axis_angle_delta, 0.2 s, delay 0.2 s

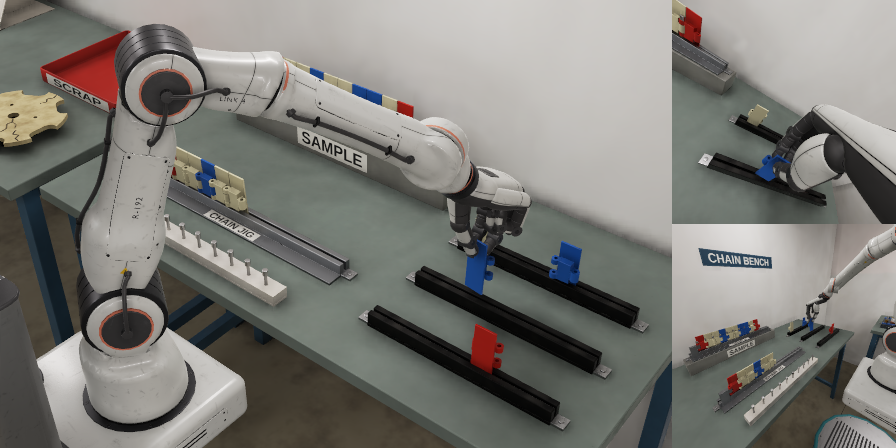R 600 -252 147, 4 -1 -100, 99 -15 4, 0, tips 22 54 176, 33 75 178, 8 75 177, -14 58 80, -31 59 73. Base. Camera -471 -874 1097, 60 53 -60, 65 -76 -2

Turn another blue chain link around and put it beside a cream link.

position: -0.6 3.3 0.3; rotation: 0.02 0.04 -1.00 12.2; thumb: 0.1 1.0 -0.3; index: -0.1 -0.4 -0.2; middle: 0.0 -0.5 -0.3; ring: 0.0 0.3 -0.1; little: 0.1 0.0 -0.1
base: 0.0 0.0 0.0
